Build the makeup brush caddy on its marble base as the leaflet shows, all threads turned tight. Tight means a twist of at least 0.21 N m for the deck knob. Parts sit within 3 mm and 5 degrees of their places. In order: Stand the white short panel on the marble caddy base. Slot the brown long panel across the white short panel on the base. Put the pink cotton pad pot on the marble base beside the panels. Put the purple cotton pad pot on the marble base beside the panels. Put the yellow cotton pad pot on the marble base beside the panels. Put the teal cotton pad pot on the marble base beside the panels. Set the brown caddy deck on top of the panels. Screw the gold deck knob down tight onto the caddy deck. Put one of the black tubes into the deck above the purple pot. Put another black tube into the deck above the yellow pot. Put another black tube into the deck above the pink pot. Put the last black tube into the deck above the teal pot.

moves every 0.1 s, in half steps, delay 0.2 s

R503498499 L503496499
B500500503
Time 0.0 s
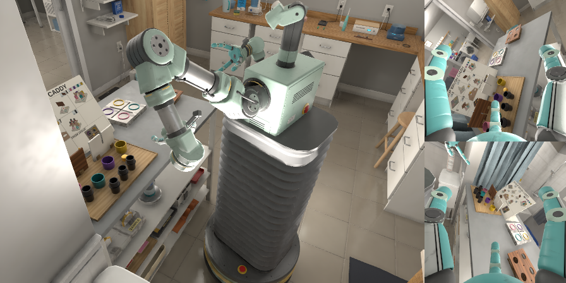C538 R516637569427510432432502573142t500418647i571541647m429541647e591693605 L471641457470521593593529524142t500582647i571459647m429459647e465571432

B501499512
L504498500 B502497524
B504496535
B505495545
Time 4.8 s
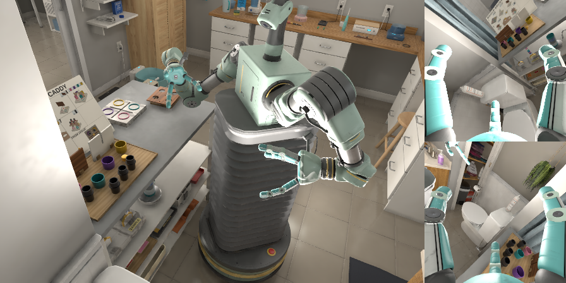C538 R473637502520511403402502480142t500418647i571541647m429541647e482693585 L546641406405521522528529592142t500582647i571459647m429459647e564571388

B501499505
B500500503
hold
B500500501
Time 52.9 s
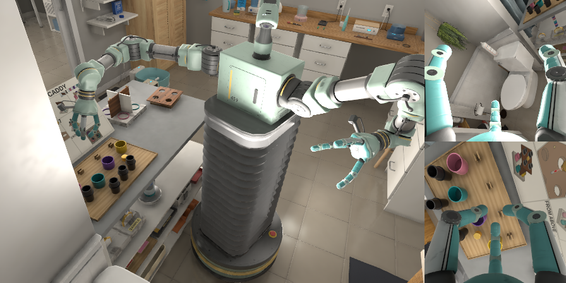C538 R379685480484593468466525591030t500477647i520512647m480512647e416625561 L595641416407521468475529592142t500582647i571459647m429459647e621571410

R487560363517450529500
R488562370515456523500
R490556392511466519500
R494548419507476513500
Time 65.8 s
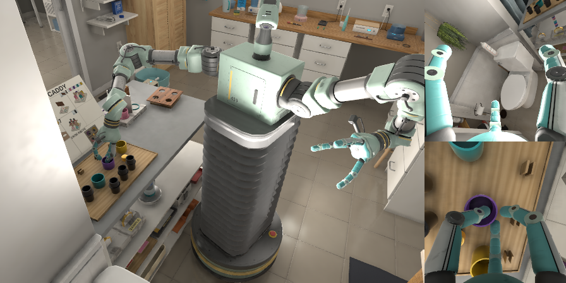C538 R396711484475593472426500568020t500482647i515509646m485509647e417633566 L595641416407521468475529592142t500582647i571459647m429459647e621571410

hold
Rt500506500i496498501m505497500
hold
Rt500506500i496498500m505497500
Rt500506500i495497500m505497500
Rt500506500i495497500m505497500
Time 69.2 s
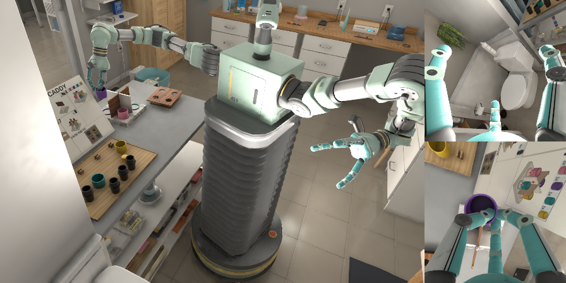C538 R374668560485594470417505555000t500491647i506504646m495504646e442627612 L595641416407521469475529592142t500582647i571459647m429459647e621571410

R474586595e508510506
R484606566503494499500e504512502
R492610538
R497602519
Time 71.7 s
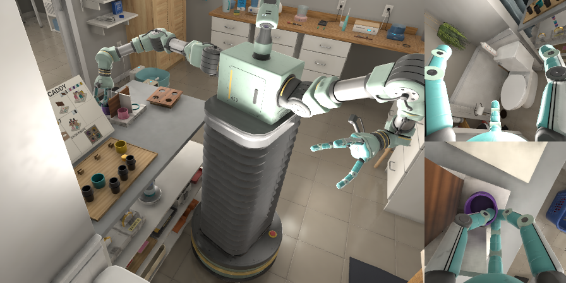C538 R368706579487594468414506551000t500491647i506504646m495504646e441630611 L595641416407521468475529592142t500582647i571459647m429459647e621571410

hold
hold
hold
hold
Rt500508496i499495498m502495498
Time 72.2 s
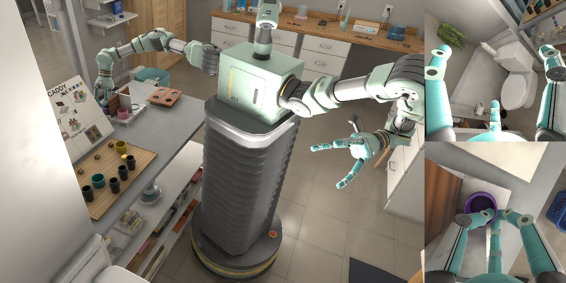C538 R368707579487594468414506551000t500491647i506504646m495504646e441630611 L595641416407521468475529592142t500582647i571459647m429459647e621571410

R503496499t500503498i500498499m501498499
Rt500499500i501500500m499500500
R503494499t500498500i502501500m498501500
R502490501t500497500i503502500m497501500
R502484501t500496500i504502500m496502500
R504464502t500493499i507504500m492504500
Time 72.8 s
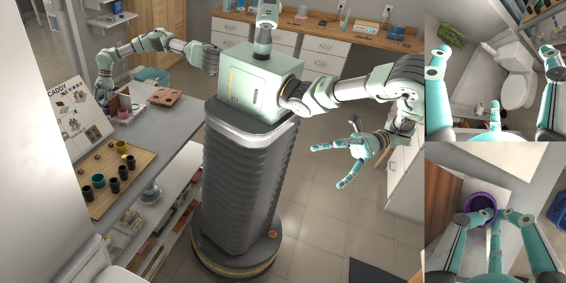C538 R368707579487594468414506551004t500488647i508505646m493505646e441630611 L595641416407521468475529592142t500582647i571459647m429459647e621571410

R504442502i506503501m493503501
R504420502t500497500m494502501e513500514
R503406499e514502512
R505392496499500502500
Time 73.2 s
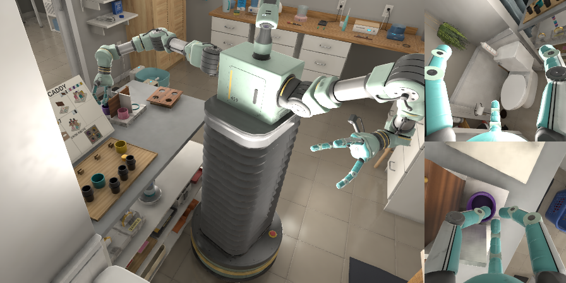C538 R368700579487594468414506551018t500482646i514509646m486508646e443629613 L595641416407521468475529592142t500582647i571459647m429459647e621571410

R507384490i501500500
R520390470496498503500
R532402442496498503500
R547434412495498504500
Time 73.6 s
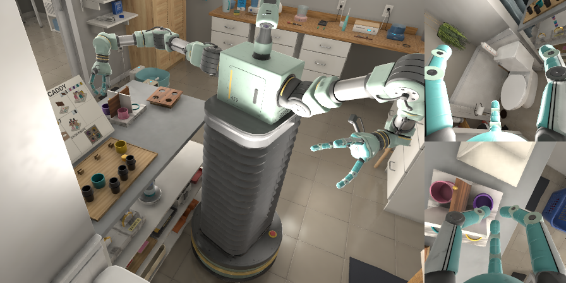C538 R369683577486593467414505551020t500482647i515509646m485509647e445629615 L595641416407521468475529592142t500582647i571459647m429459647e621571410

R558464390495498506500
R564498380495498506500e512512508
R566518374492496507500e504514502
R566534374492496507500e496512495
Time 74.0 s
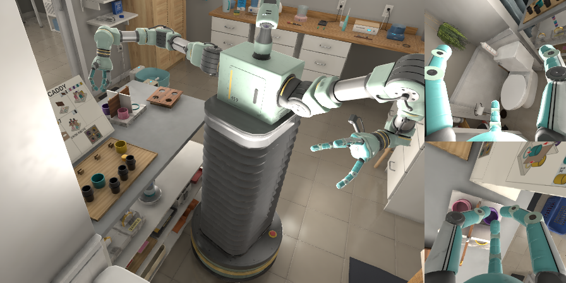C538 R377675561484592465413504550020t500482647i515509646m485509647e447629617 L595641416407521468475529592142t500582647i571459647m429459647e621571410

R565544376492496507500e491508491
R565552378492496507500
R565554378492496507500
R565560381492496507500
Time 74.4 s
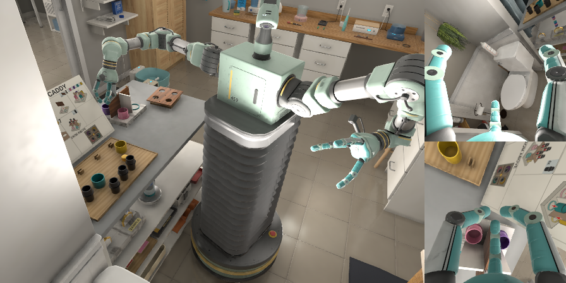C538 R386682541481590461412502548020t500482647i515509646m485509647e446631615 L595641416407521468475529592142t500582647i571459647m429459647e621571410

R564564384492496507500
R562566388493498505500
R556568394493498505500
R547562412
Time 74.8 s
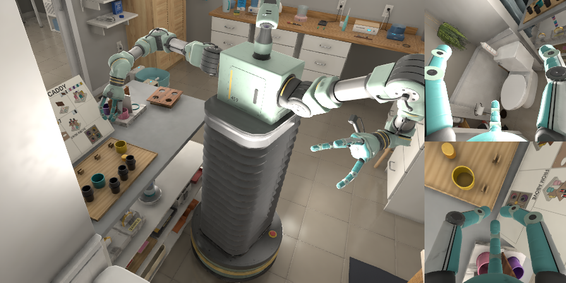C538 R396692522478588458411500546020t500482647i515509646m485509647e439629609 L595641416407521468475529592142t500582647i571459647m429459647e621571410

R536554433495498502500
R524536461
hold
hold
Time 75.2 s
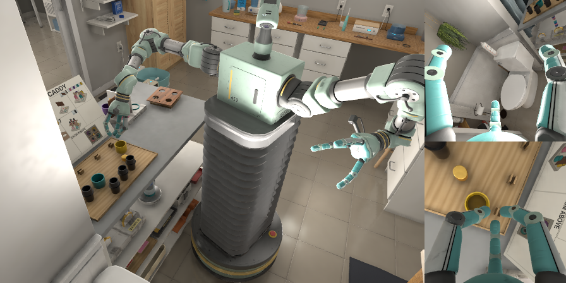C538 R402702510477587455411500546020t500482647i515509646m485509647e432628600 L595641416407521468475529592142t500582647i571459647m429459647e621571410

hold
hold
hold
hold
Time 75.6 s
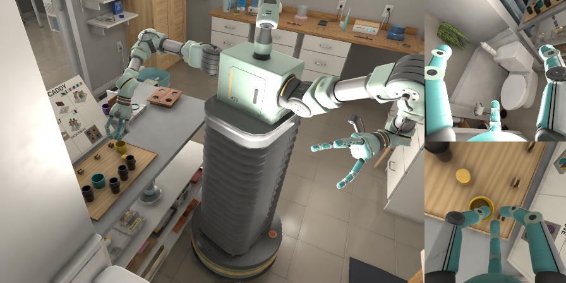C538 R403703509477586455411500546020t500482647i515509646m485509647e432628600 L595641416407521468475529592142t500582647i571459647m429459647e621571410

R500516500
R499532502
R501546503502500501500
R501548503
R502534501
hold
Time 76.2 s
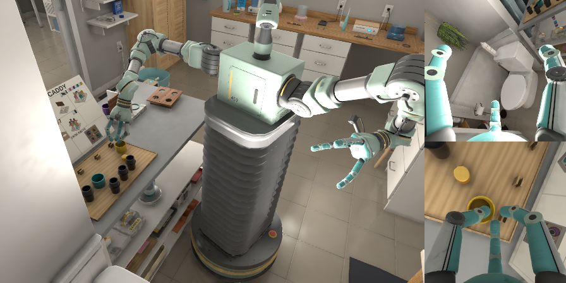C538 R402708509477586455411500546020t500482647i515509646m485509647e430628598 L595641416407521468475529592142t500582647i571459647m429459647e621571410

R501506503
R501500503
hold
hold
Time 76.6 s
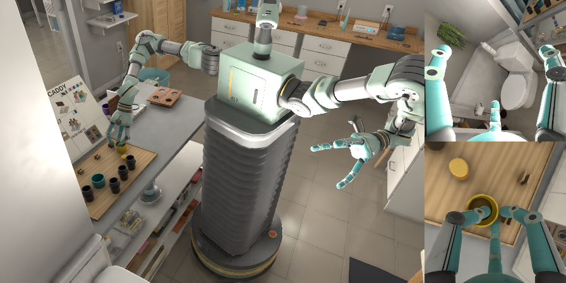C538 R402711509477587456411499545020t500482647i515509646m485509647e430629597 L595641416407521468475529592142t500582647i571459647m429459647e621571410

Rt500506500i496498500m505498500
hold
Rt500506500i496498500m505497500
Rt500506500i496498500m505497500
Rt500506500i496498500m505497500
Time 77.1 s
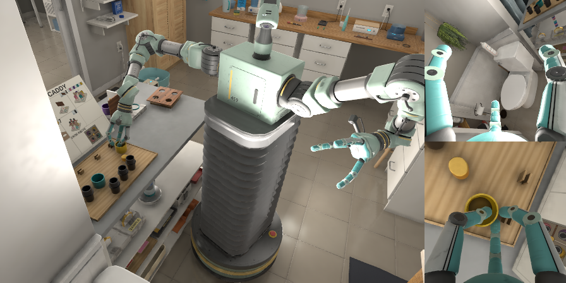C538 R402712509477587456411499545012t500487647i512507647m488507647e430629597 L595641416407521468475529592142t500582647i571459647m429459647e621571410

Rt500506500i496497500m505497500
Rt500501499i498498500m501499499
Rt500505497i496497497m505496496
Rt500508495i492495495m509494494
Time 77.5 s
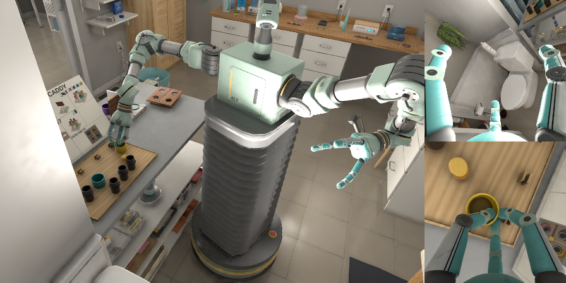C538 R402711509477587456411499545004t500491648i509506647m492506648e430629597 L595641416407521468475529592142t500582647i571459647m429459647e621571410

Rt500510495i491494494m510493494
Ri493494495m508493495
R502496501
R502480501
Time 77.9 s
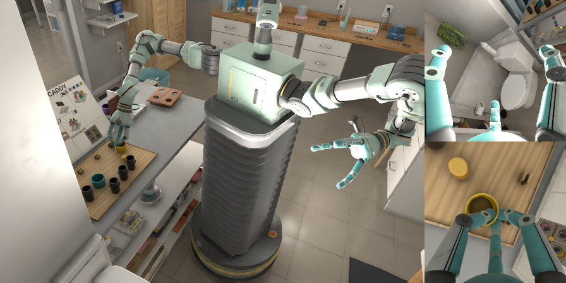C538 R402712509477587456411499545000t500492647i506505645m495505646e430629597 L595641416407521468475529592142t500582647i571459647m429459647e621571410

R503454504501502498500
R503424520501506498500
R507402548501508498500i496494497m505492496
R509396579499512497500e573512586
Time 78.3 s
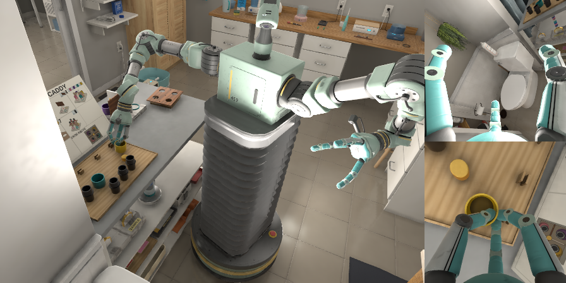C538 R402708509477587456411500546000t500492647i506505645m495505646e431628599 L595641416407521468475529592142t500582647i571459647m429459647e621571410

R510400604499516497500
R506412620499520497500
R501424631499522497500
R492434635501524498500
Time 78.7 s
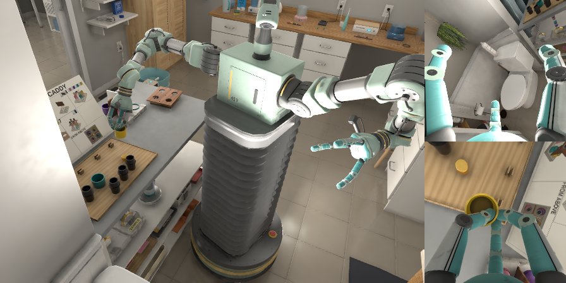C538 R403692521475587458415501552000t500492647i506505645m495505646e444631614 L595641416407521468475529592142t500582647i571459647m429459647e621571410

R485440639502526496500e592522565
R480446640502528496500i497494497m504491496e586518555
R475450642500530496500e577514544
R470456642500530496500
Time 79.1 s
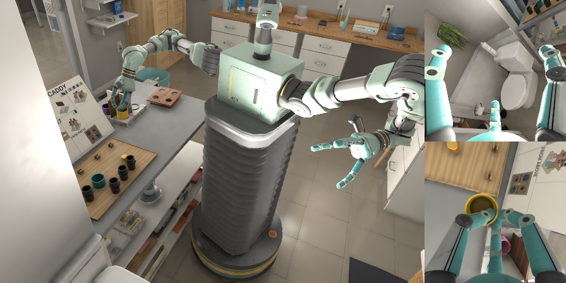C538 R401682543470587461423502563000t500492647i506505645m495505646e459634625 L595641416407521468475529592142t500582647i571459647m429459647e621571410

R465462644500528496500
R459468643500528496500e548490525
R452472642501526498500e535492515
R446480641501526498500e520490510
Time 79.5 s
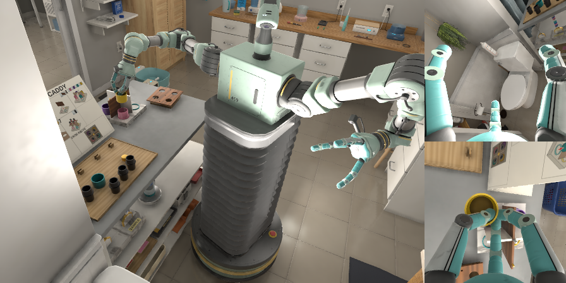C538 R396675566467588466434504575000t500492647i506505645m494505646e469634631 L595641416407521468475529592142t500582647i571459647m429459647e621571410

R443488639501524498500e509490505
R442510632501520498500t500510495i498494498m503491496e500496500
R443528617501518498500e491502495
R454552591e486512493
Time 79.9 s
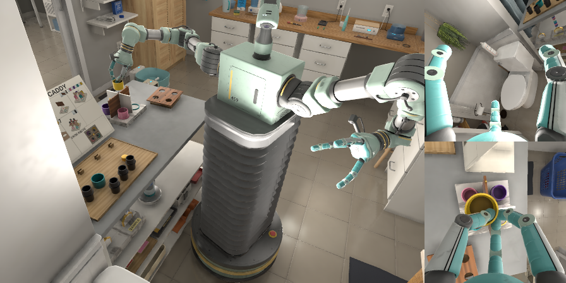C538 R387673588464589471445505583000t500492647i506505645m494505646e472633632 L595641416407521469475529592142t500582647i571459647m429459647e620571410

R471568557503508499500
R485576529502506501500
R496578512
R502578505
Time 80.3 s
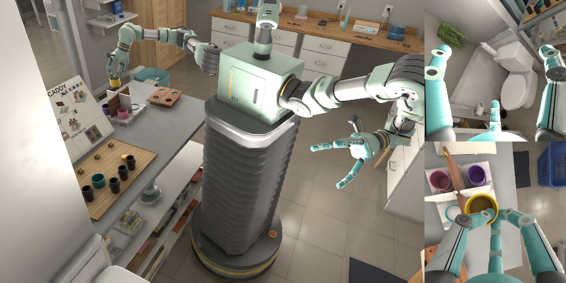C538 R379683603463589474451505587000t500492647i507505646m494504646e470635631 L595641416407521469475529592142t500582647i571459647m429459647e620571410

R504578502e505538496
R504574502
R503570499
R503556499
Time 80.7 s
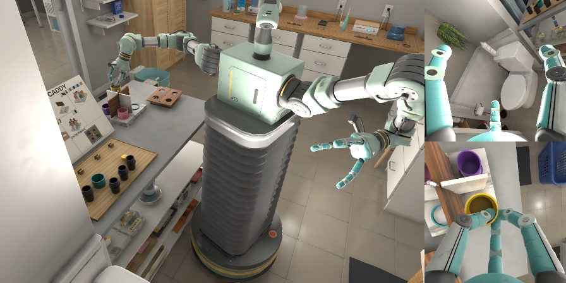C538 R379694603462589474452505587000t500492647i507505646m494504646e471641630 L595641416407521468475529592142t500582647i571459647m429459647e621571410

R503534499
hold
hold
hold
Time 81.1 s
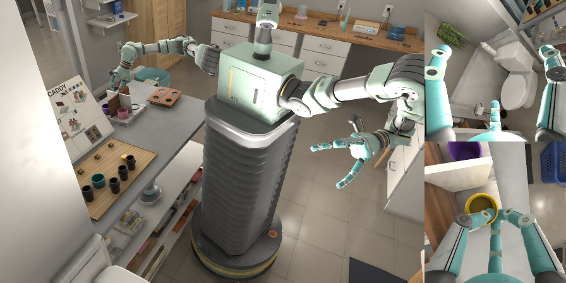C538 R379703603462589474452505587000t500492647i507505646m494504646e470643629 L595641416407521469475529592142t500582647i571459647m429459647e621571410

hold
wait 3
R503496499t500511494i498493498m503492497
hold
hold
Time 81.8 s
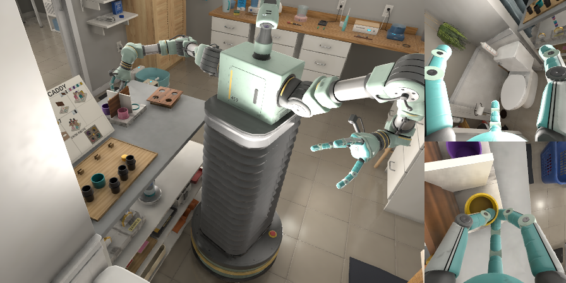C538 R379703603462589475452505587000t500492647i507505646m494504646e470643629 L595641416407521468475529592142t500582647i571459647m429459647e621571410

hold
R504500502
R504504502501500503500
R505508503
R504510502
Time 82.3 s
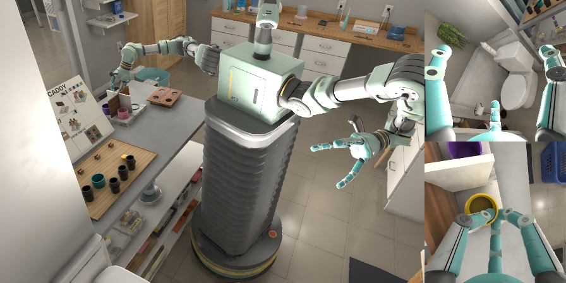C538 R379703603462589475452504587000t500492647i507504646m494505646e471644630 L595641416407521468475529592142t500582647i571459647m429459647e621571410

R504510502
R502510501
R502510501
R502512501
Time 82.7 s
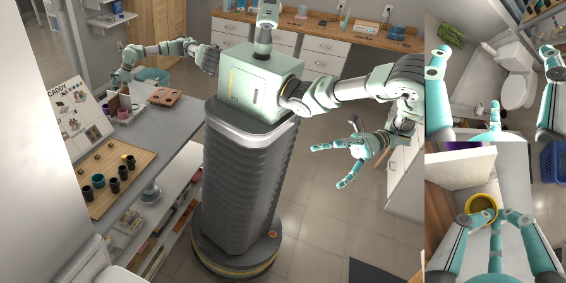C538 R380706603461589475452504587000t500492647i507504646m494505646e471645630 L595641416407521468475529592142t500582647i571459647m429459647e621571410

R502508501
R502504501
hold
hold
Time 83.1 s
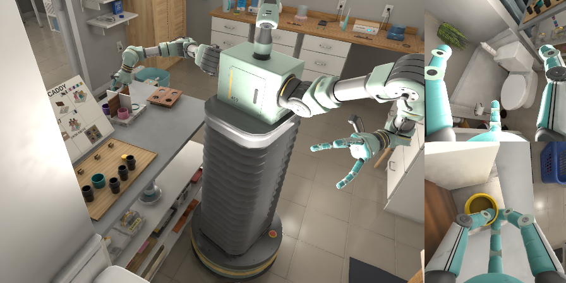C538 R380707603461589475452504587000t500492647i507504646m494505646e471645629 L595641416407521468475529592142t500582647i571459647m429459647e621571410

Rt500508496i498495498m503495498
R502498501t500503498i499498499m501498499
R502496501t500499500i501500500m499500500
Rt500498500i502501500m498501500
R502492501t500497500i503502500m497502500
R502486501t500496500i504502500m496502500
R502464501t500492499i508504500m492503500e501492503
R501440498t500494499i506503500e500482504
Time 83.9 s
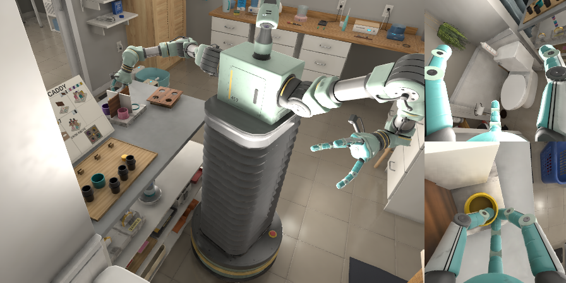C538 R380707603461589475452504587006t500488647i509506646m492506646e471645629 L595641416407521468475529592142t500582647i571459647m429459647e621571410

R502412496500498500500i504502501e499470506
R504392488500496500500e501462507
R505380469499494502500
R508380446499492502500
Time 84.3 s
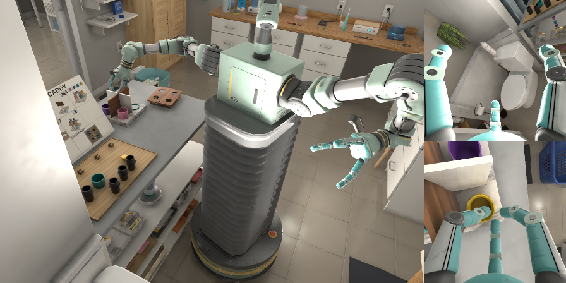C538 R380698603462589475451504587019t500482646i515509646m486509646e471641630 L595641416407521468475529592142t500582647i571459647m429459647e620571410

R510394415499490502500
R513414392499488502500
R515438373498486504500e465488485
R515460364498486504500
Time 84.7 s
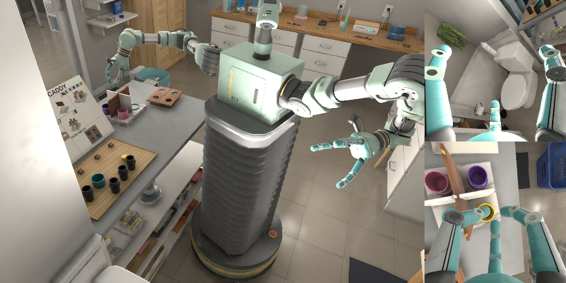C538 R381678591462588472447503584020t500482646i515509647m485509646e469634630 L595641416407521468475529592142t500582647i571459647m429459647e621571410

R515476360498484504500
R516490358496484503500
R517500356496482503500
R517508356496482503500e439494462
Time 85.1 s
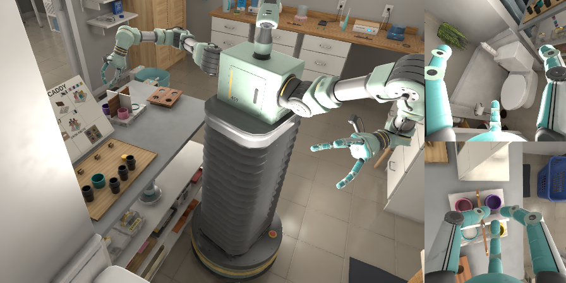C538 R382673572463588469441503580020t500482646i515509647m485509646e462633627 L595641416407521468475529592142t500582647i571459647m429459647e621571409

R517514356498480504500e433496455
R516518358498480504500
R516520358498480504500
R516524358496480503500
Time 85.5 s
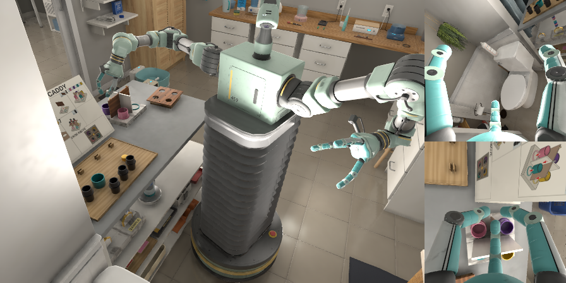C538 R385675549465587465433503574020t500482646i515509647m485509646e451632620 L595641416407521468475529592142t500582647i571459647m429459647e621571410

R516528358496480503500
R517530361495482504500
R517532361497482505500
R517534361498482504500
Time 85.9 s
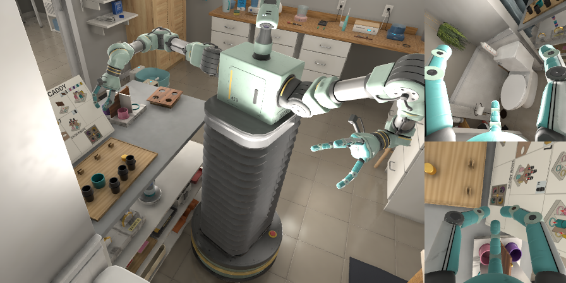C538 R387679526467586460425502566020t500482646i515509647m485509646e439628609 L595641416407521468475529592142t500582647i571459647m429459647e621571410

R517536361498482504500
R516538362496482503500e434486388
R516540362496484503500e438490379
R516540362496484503500e444492373
